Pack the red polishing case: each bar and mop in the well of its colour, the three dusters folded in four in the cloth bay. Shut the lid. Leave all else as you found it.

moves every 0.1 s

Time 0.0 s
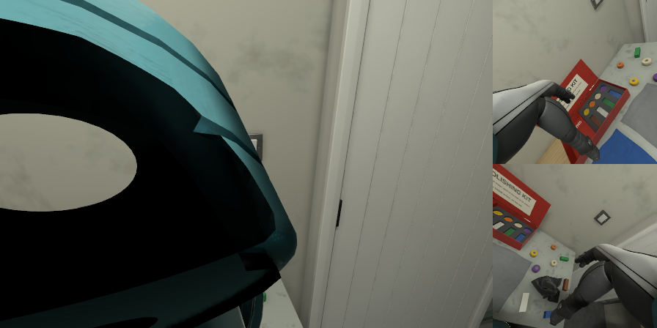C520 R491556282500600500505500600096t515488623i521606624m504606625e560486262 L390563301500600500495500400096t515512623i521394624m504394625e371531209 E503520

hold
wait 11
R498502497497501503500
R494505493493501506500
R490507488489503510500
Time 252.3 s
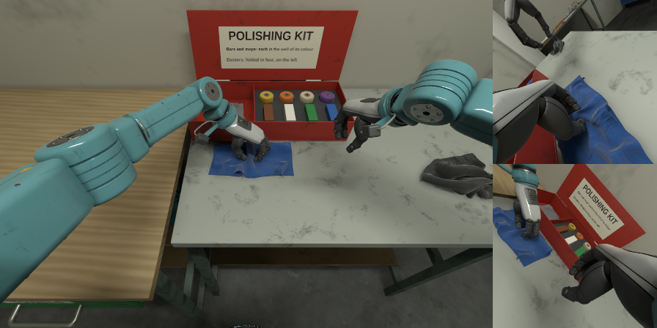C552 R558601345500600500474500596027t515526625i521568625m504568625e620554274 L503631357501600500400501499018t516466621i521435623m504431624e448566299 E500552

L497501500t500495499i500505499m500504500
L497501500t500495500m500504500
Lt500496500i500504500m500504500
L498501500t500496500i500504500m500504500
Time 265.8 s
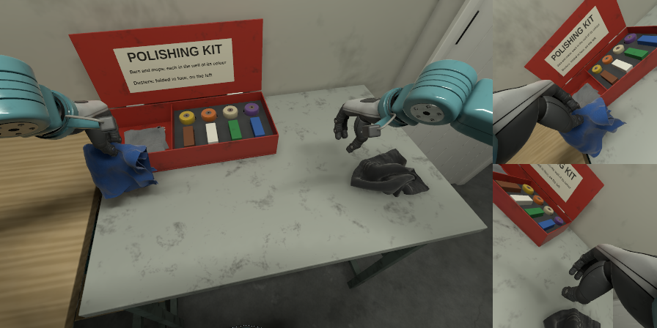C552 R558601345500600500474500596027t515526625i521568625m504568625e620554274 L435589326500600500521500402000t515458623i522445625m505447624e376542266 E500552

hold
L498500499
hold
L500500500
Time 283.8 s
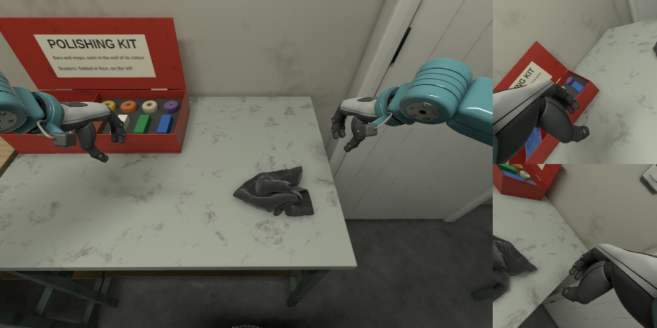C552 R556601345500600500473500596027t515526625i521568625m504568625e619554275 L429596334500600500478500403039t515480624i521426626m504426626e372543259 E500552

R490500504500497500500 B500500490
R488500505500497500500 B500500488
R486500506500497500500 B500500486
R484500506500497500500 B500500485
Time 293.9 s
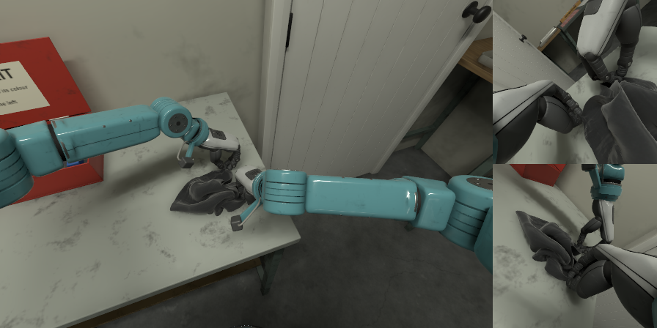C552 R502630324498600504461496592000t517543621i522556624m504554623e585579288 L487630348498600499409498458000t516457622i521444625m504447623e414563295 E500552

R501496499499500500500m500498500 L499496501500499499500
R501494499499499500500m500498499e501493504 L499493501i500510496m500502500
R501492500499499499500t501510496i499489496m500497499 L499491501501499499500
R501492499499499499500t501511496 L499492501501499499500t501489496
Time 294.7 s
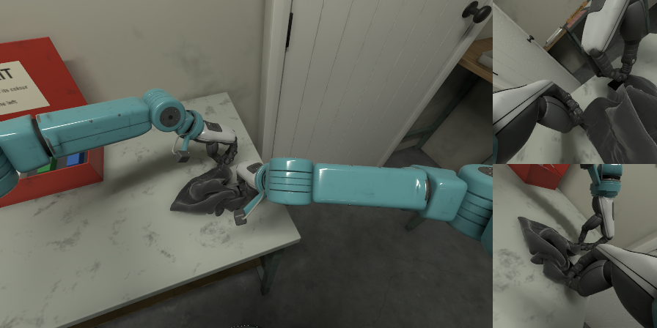C552 R503625323499600501457498590000t517544622i522556625m504553623e587575290 L485624349500600500412500453000t516456622i521444625m504448623e410560294 E500552

R501488499499495500500 L495489500500495500500
R501488499500495500500i499488496 L494489500500495500500
R502488499500495500500 L494488500500495500500
R502487499500495500500 L495488501500495500500
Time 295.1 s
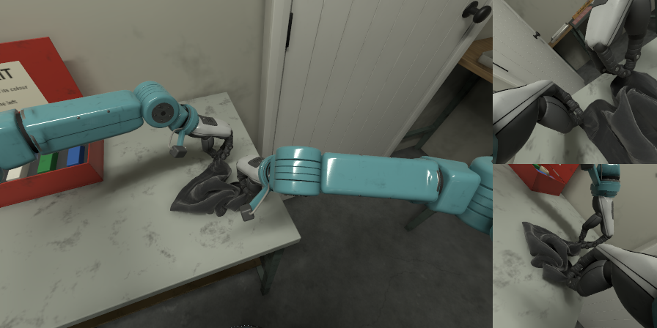C552 R503620322499600501451499587000t517544622i522556625m504553623e589572291 L483619349500600500415500447000t516457622i521445625m504448623e407558293 E500552

R502488499499495500500t500512495m500497499 L495488501500495500500
R502488499499496499500 L494489501500495500500
R502488499499496499500 L494489501500495500500e494490499
R502489499500496500500 L495490501500496500500
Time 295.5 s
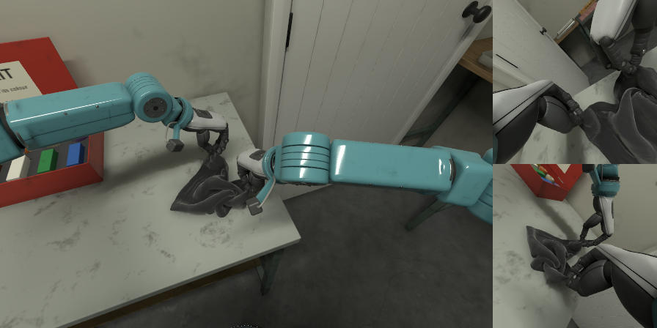C552 R504615322500600500446500584000t517543623i522555625m504552623e591569292 L481615350500600500419500441000t516457622i521445625m504448623e404555293 E500552

R501492500500496500500m501498499 L497492500500497500500
R501495500 L498495500499498500500
R500498500
L499499500
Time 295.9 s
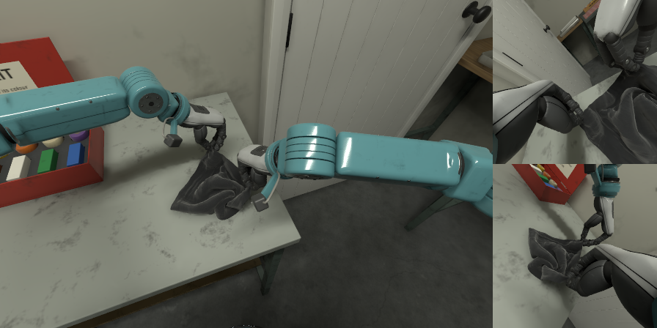C552 R505612322500600500443500582000t517543623i522555625m505552623e592567292 L480612350500600500421500439000t516457622i521445625m504448623e404553292 E500552

hold
L500500500
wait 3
R500498500500499500500 L499498500500499500500
R501495500500498500500 L498495499500498500500
R501491501500496500500 L497491499501497500500
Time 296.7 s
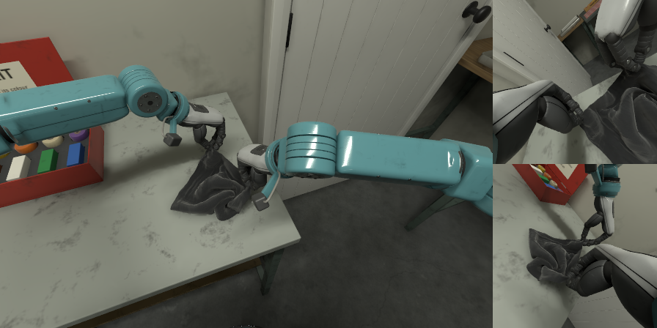C552 R505611322500600500442500581000t517543623i522555625m505552623e592567292 L479611350500600500422500438000t516457622i521445625m504448623e403553292 E500552

R501488501500495500500 L496488498500496500500
R502486502500495500500e505488502 L495486498500495500500
R502486501500495500500e505487502 L495485498500495500500
R502485501500494500500 L495485497500495500500
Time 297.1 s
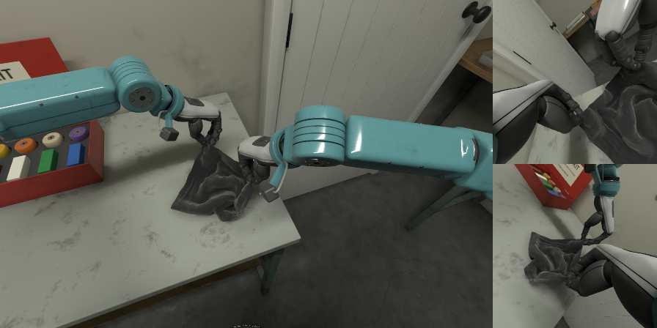C552 R505606322500600500436500577000t517543623i522555625m505552623e594562293 L477606349500600500426500433000t516457622i521445625m504448623e400550291 E500552

R501485501500494501500 L495485497500495500500
R502485502500495500500 L495485497500496500500
R502486501500495500500 L495485498500496500500
R502485501500494500500 L495485498500495500500
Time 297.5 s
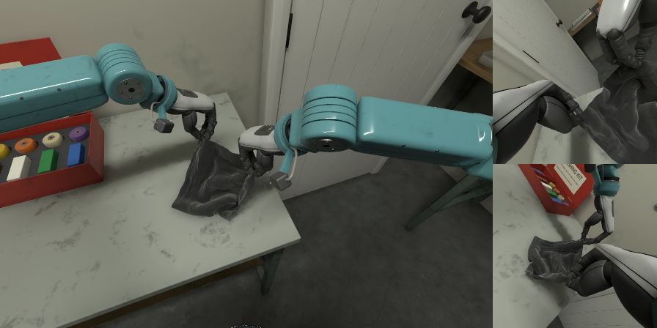C552 R506600323500600500430500571000t516543623i522555625m505552623e595559293 L475600348500600500431500428000t516457622i521445625m504448623e398547290 E500552

R502485501500494500500 L495485497500495500500
R502485502500494500500 L495485497500495500500
R502485502500495500500 L494485497499495500500
R502486502500495500500 L495485498499495500500
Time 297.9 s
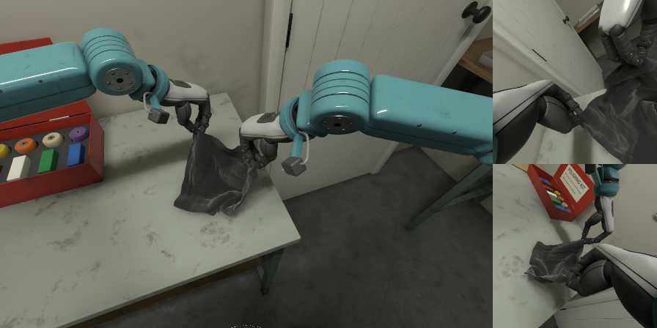C552 R507594323500600500424500565000t516543623i522555625m505552623e597555294 L473594347500600500436500423000t515457622i521445625m504448623e396545289 E500552

R502486502500494500500 L495485497500495501500
R502485502500494500500 L495486496500495501500
R502485502499494500500 L496485496500495500500
R502486502500494500500 L496485496500495500500
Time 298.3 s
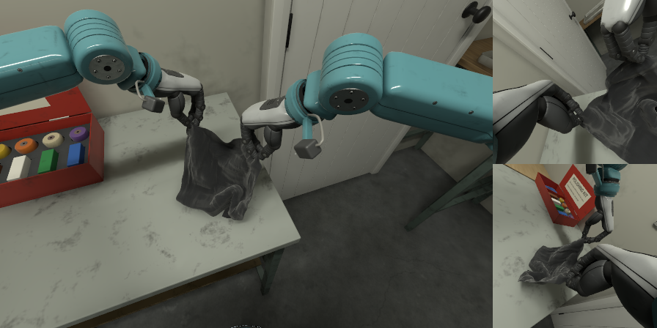C552 R508588324500600500419500559000t516543623i522555625m505552623e598552294 L471587345500600500442500419000t515457622i521445625m504448623e394542288 E500552

R502486502500493500500 L496486495500494500500
R503486503500493500500 L497486494500493500500
R503486503500492500500 L497485493500493500500e497489498
R503486503500492500500e501490501 L497486493500493500500
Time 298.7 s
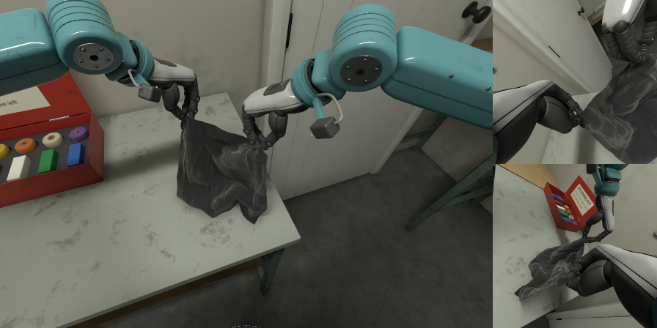C552 R509582325500600500413500550000t516543623i522555625m505552623e598549294 L470581343500600500450500414000t515457622i521445625m504448623e393538287 E500552

R503486504500492500500 L497486492500493500500
R503485504500492500500 L497486492500493500500
R502486504500492500500 L498486492499493500500
R502486504500492500500 L498487493499493500500
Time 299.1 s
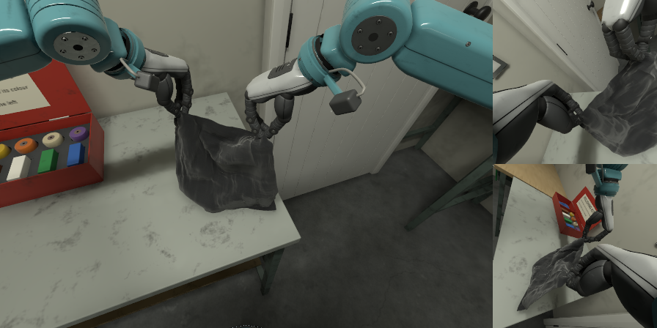C552 R510576327500600500408500539000t516543623i522555625m505552623e598545295 L468575339500600500459500409000t515457622i521445625m504448623e392535286 E500552

R503486504500492500500 L498486493500493500500t502488496
R503486503500492500500 L497486492500492500500
R503486503500492499500 L497486492500493500500
R502486504500492499500 L497487492500493500500t502488495i499511496m501502499
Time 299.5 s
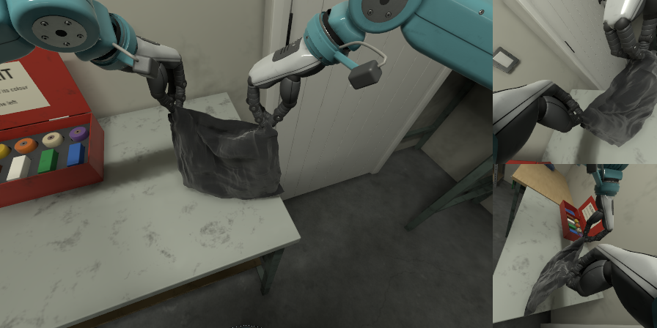C552 R511570328500600500404500528000t516543623i522555625m505552623e597543295 L467570336500600500469500405000t515456622i521445625m504448623e392532285 E500552

R502486504500492500500 L497487492500493500500m501503499
R503486504500492500500 L498486492500493500500
R503486504500492500500 L498486492500493501500
R503486504500492500500 L498486493500493501500
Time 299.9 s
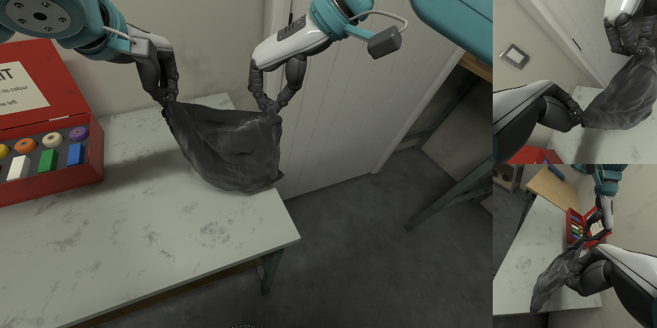C552 R512564330500600500401500517000t516543623i522555625m505552623e595541297 L466564333500600500479500402000t515456622i521445625m505448624e392529285 E500552

R503488503500493500500 L497488494499493500500
R502490502500495500500 L498491495499495500500
R501494501500496500500 L499494496500497500500
R500497501 L500497498
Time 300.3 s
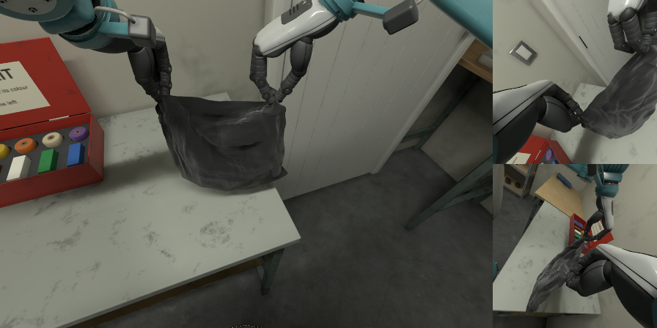C552 R513560331500600500400500509000t516543623i522555625m505552623e593539297 L465560331500600500486500401000t515456622i521445625m505449624e393526285 E500552

hold
R500500500
hold
hold
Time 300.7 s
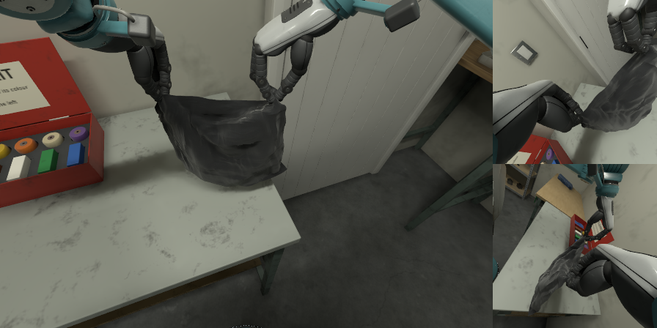C552 R513560331500600500400500508000t516543623i522555625m505552623e593539297 L465560331500600500486500401000t515456622i521445625m505449624e393526285 E500552

hold
hold
hold
hold
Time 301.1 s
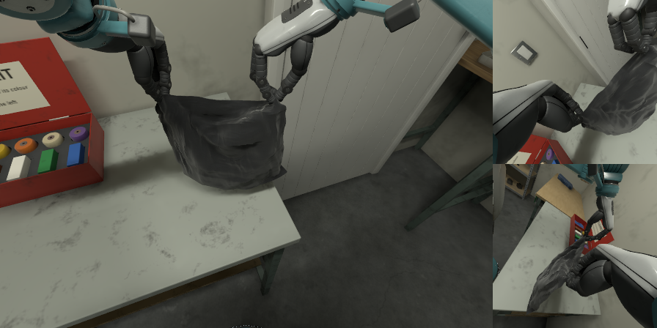C552 R513560331500600500400500508000t516543623i522555625m505552623e593539297 L465560331500600500486500401000t515456622i521445625m505449624e393526285 E500552

hold
hold
hold
hold
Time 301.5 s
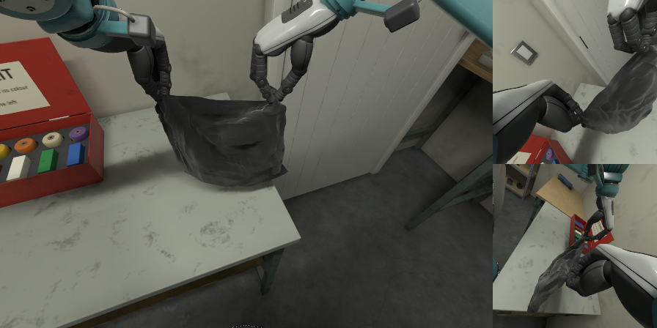C552 R513560331500600500400500508000t516543623i522555625m505552623e593539297 L465560331500600500486500401000t515456622i521445625m505449624e393526285 E500552

hold
hold
hold
hold
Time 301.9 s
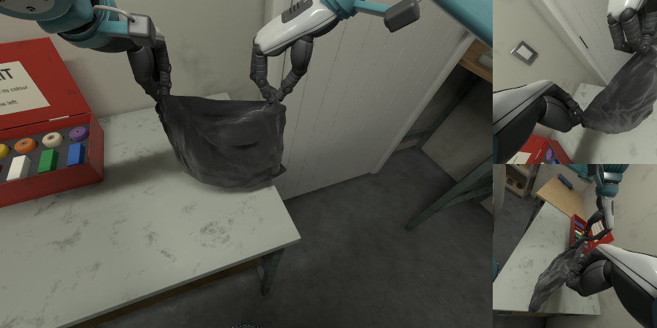C552 R513560331500600500400500508000t516543623i522555625m505552623e593539297 L465560331500600500486500401000t515456622i521445625m505449624e393526285 E500552

hold
hold
hold
hold
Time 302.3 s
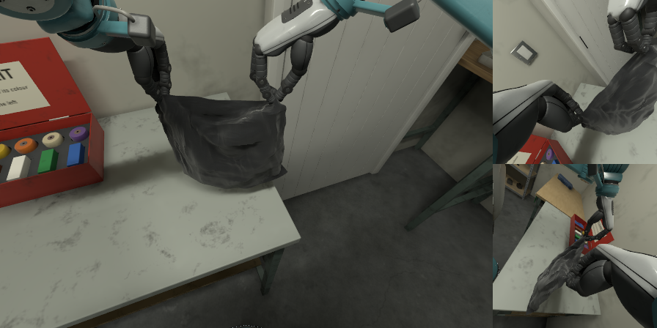C552 R513560331500600500400500508000t516543623i522555625m505552623e593539297 L465560331500600500486500401000t515456622i521445625m505449624e393526285 E500552

hold
hold
hold
hold
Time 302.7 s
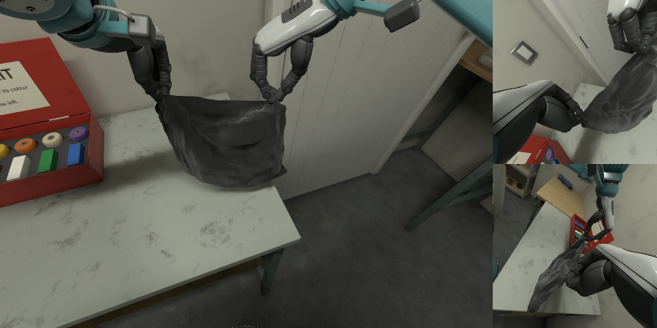C552 R513560331500600500400500508000t516543623i522555625m505552623e593539297 L465560331500600500486500401000t515456622i521445625m505449624e393526285 E500552

hold
hold
hold
hold
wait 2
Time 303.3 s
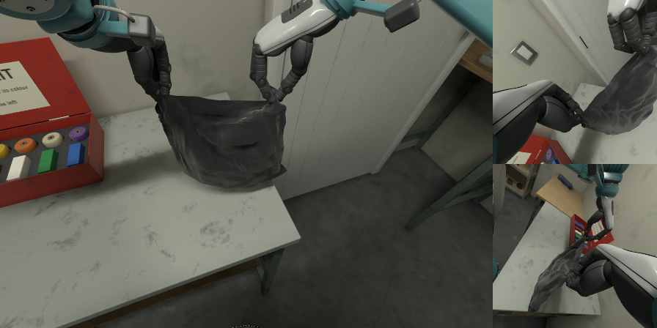C552 R513560331500600500400500508000t516543623i522555625m505552623e593539297 L465560331500600500486500401000t515456622i521445625m505449624e393526285 E500552

B498499507
B495498521
B491497538
B487495552
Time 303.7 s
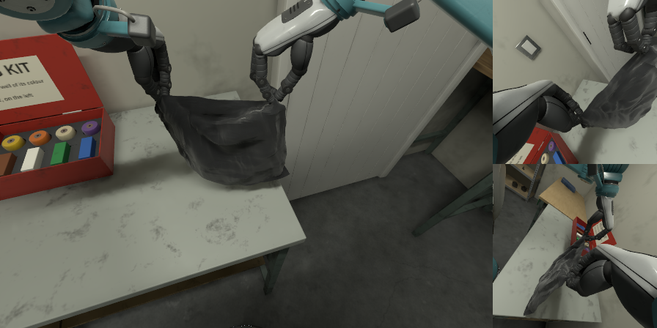C552 R513560331500600500400500508000t516543623i522555625m505552623e593539297 L465560331500600500486500401000t515456622i521445625m505449624e392526285 E500552

B484494562
B483493566
B484494564
B486494558
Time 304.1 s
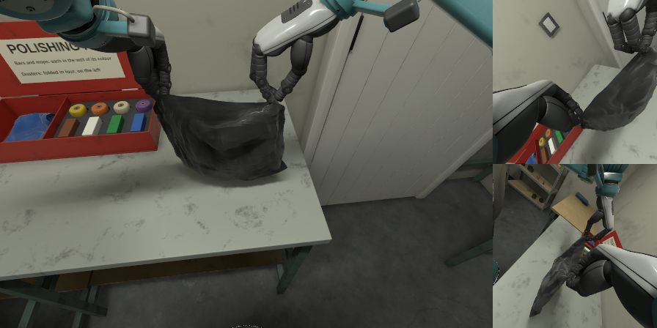C552 R513560331500600500400500508000t516543623i522555625m505552623e593539298 L465560331500600500486500401000t515456622i521445625m505449623e393526285 E500552

B489495547
B492497532
B496499515
hold
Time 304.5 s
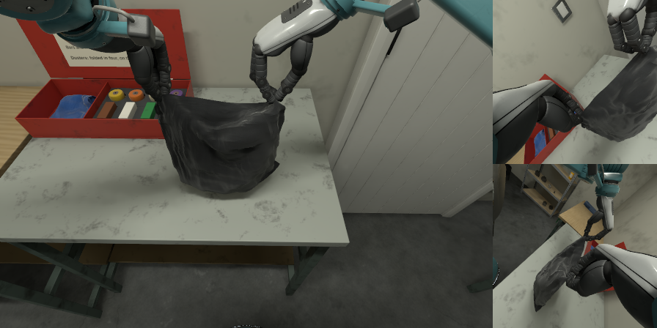C552 R513560331500600500400500508000t516543623i522555625m505552623e593539298 L465560331500600500486500401000t515456622i521445625m505449623e393526285 E500552

hold
hold
hold
hold
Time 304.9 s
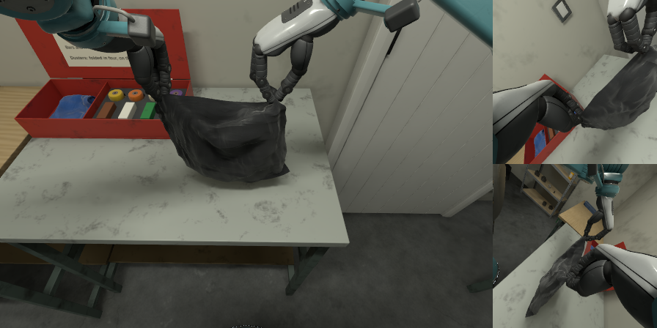C552 R513560331500600500400500508000t516543623i522555625m505552623e593539297 L465560331500600500486500401000t515456622i521445625m505449623e393526285 E500552

hold
hold
hold
hold
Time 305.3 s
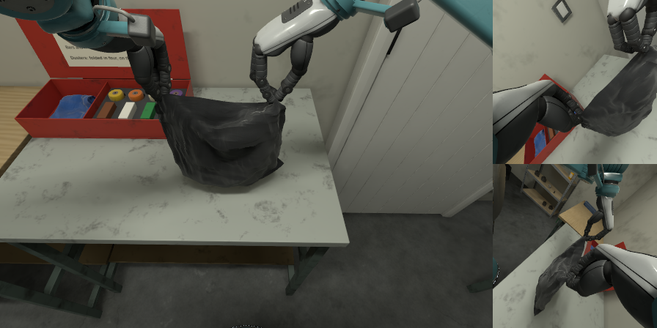C552 R513560331500600500400500508000t516543623i522555625m505552623e593539297 L465560331500600500486500401000t515456622i521445625m505449623e393526285 E500552

hold
hold
hold
hold
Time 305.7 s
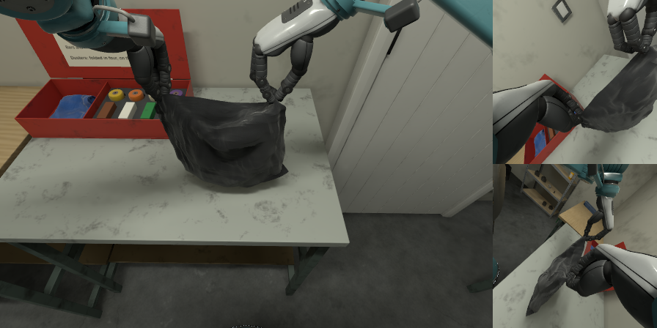C552 R513560331500600500400500508000t516543623i522555625m505552623e593539297 L465560331500600500486500401000t515456622i521445625m505449623e393526285 E500552

hold
hold
hold
hold
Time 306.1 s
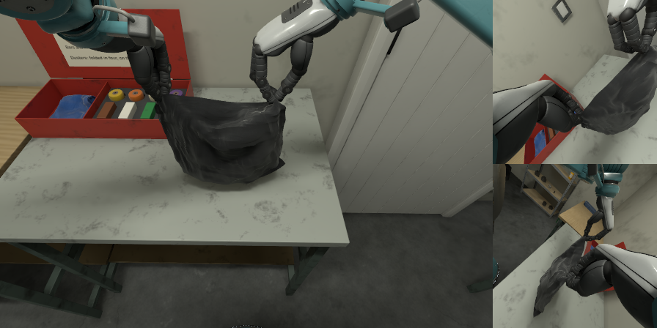C552 R513560331500600500400500508000t516543623i522555625m505552623e593539297 L465560331500600500486500401000t515456622i521445625m505449623e393526285 E500552

hold
hold
hold
hold
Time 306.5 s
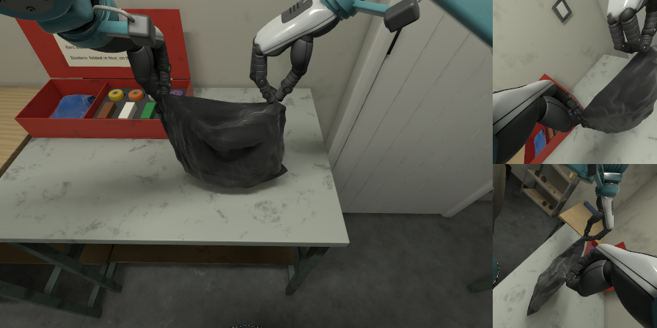C552 R513560331500600500400500508000t516543623i522555625m505552623e593539297 L465560331500600500486500401000t515456622i521445625m505449623e393526285 E500552

hold
hold
hold
hold
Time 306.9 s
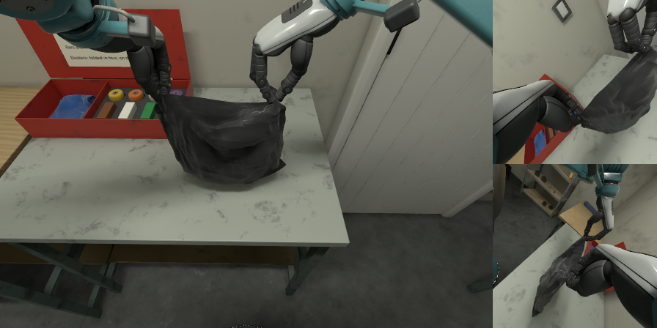C552 R513560331500600500400500508000t516543623i522555625m505552623e593539297 L465560331500600500486500401000t515456622i521445625m505449623e393526285 E500552

hold
hold
hold
hold
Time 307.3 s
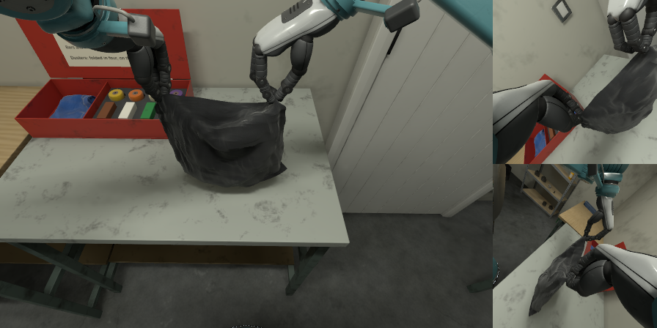C552 R513560331500600500400500508000t516543623i522555625m505552623e593539297 L465560331500600500486500401000t515456622i521445625m505449623e393526285 E500552

R500500502 L500500502
R500501506501500500500 L500501506501500500500
R500502511503500500500 L500502511503500500500
R501503514504500500500 L500503514504500500500
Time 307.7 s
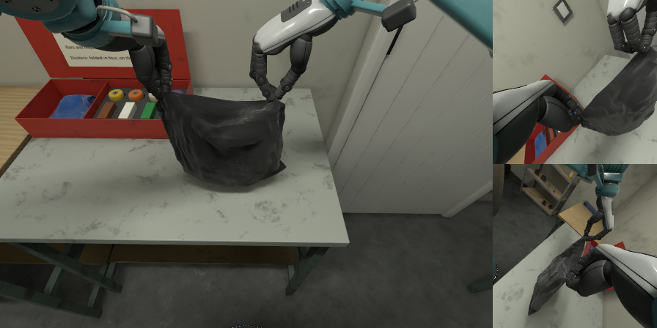C552 R513560333500600502400500508000t516543623i522555625m505552623e592539298 L465560333500600502486502401000t515456622i521445625m505449623e393526286 E500552

R501503516504500500500 L500503517504500500500
R500503518505500500500 L500503518505500500500
R500503518505501500500 L500502518505500500500
R500503518505501500500 L500503518505500500500
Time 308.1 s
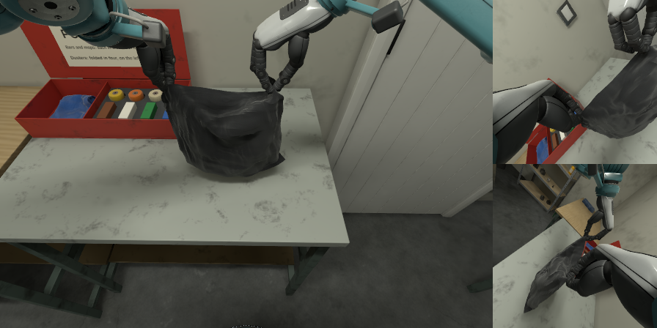C552 R513561340500600508400499509000t516543623i522555625m505552623e591540299 L465561340500600508486508401000t515456622i521445625m505449623e394528287 E500552

R501503518505500500500 L500503518505500500500
R501503518504500500500 L500503518505500500500
R500503518504500500500 L500503518504500500500
R500503518505500500500 L500503518504500500500
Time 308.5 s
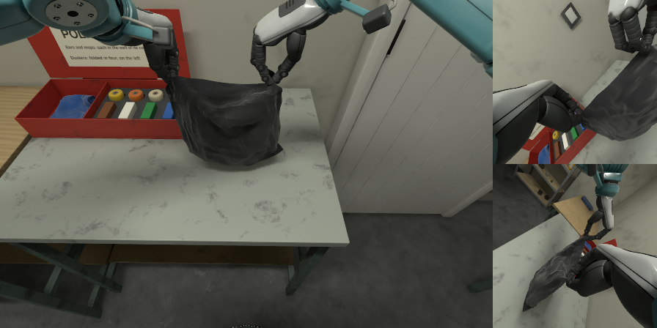C552 R513562348500599514400499509000t516543623i522555625m505552623e588540300 L465562348500599514486514402000t515456622i521445625m505449623e395530288 E500552

R500505517505501500500 L500505517505501500500
R500508516505501500500 L500507516506501500500
R500511514 L500510515i499511495e502504502
R500513511 L500513512
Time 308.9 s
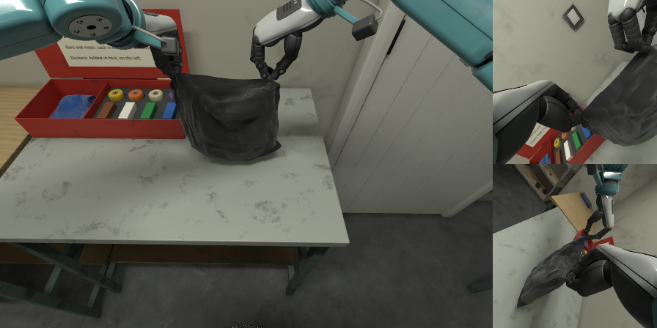C552 R513566355500598520400498509000t516543623i522555625m505552623e586541300 L465565355500598520485520403000t515456622i521445625m505449623e396532289 E500552

R501516507 L500515508
R501518503 L500518504
R500518499499500500500e503506498 L500518499499500500500
R500517495497500500500 L500518495497500500500
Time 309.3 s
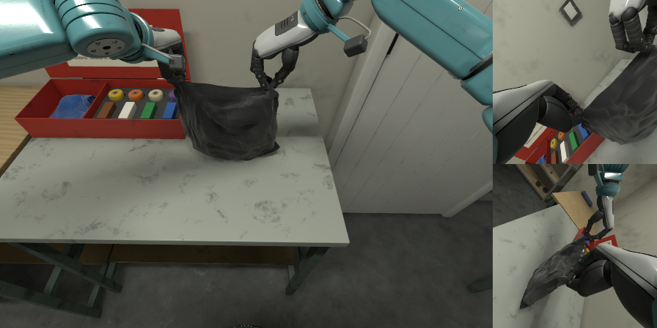C552 R513573357500598520400498509000t516543623i522555625m505552623e586545300 L465572357500598520485520403000t515456622i521445625m505449623e397535289 E500552

R500516492496500500500 L500516492496500500500
R500515490496500500500 L500516490496500500500
R500514489496500500500 L500515489496500500500
R500515488496500500500 L500515488496500500500
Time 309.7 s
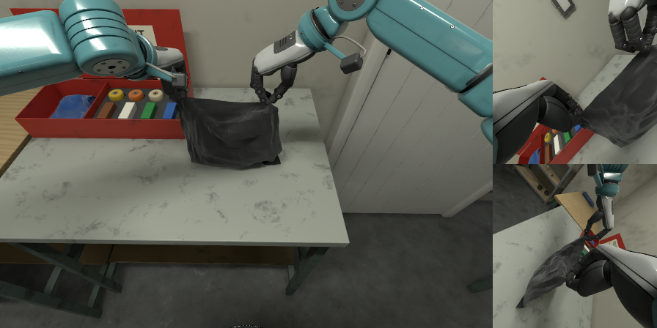C552 R513579353500599514400499510000t516543623i522555625m505552623e588548299 L465579353500599515485515402000t515456622i521445625m505449623e396538289 E500552

R500514488496500500500 L500514488496500500500t502488495
R500514488496500500500 L500513488496500500500
R500513487496500500500 L499513487496500500500
R500513487497500500500 L499514487496499500500
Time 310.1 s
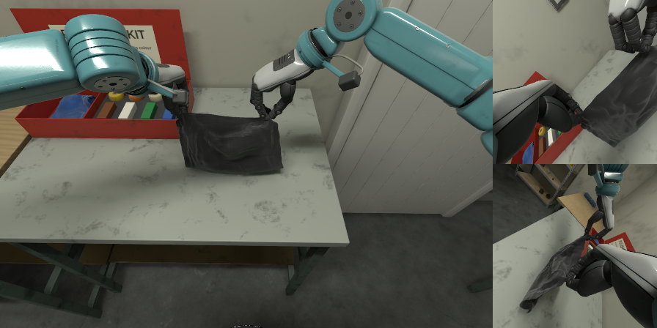C552 R513585347500600509400499510000t516543623i522555625m505552623e590551298 L465585348500600509485509402000t515456622i521445625m505449623e395540288 E500552

R500513486497499500500 L500513486
R500512486 L501512486498500500500e496502497
R500511486498500500500 L500512486498500500500
R499512485498500500500 L500512486498500500500
